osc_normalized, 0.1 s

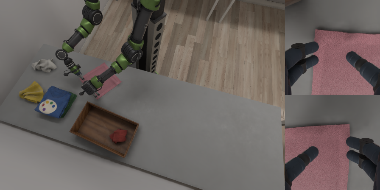R 542 -99 843, 0 -1 -100, 0 -100 1, 42, tips 0 -30 146, 12 29 147, -12 29 147. L 543 93 843, 0 -1 -100, 0 -100 1, 41, tips 0 30 145, 12 -29 146, -12 -29 146. Base. Camera 521 627 1835, -23 -25 -94, -74 68 1

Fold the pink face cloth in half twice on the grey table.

[0.002, 0.002, -0.007, 0.000, 0.000, 0.000, 0.34, 0.000, 0.000, 0.000, 0.000, 0.000, 0.000, 0.000, 0.000, 0.000, 0.009, 0.008, -0.009, 0.000, -0.001, -0.008, 0.34, 0.000, 0.000, 0.000, 0.000, 0.000, 0.000, 0.000, 0.000, 0.000, 0.000, 0.000, 0.000]
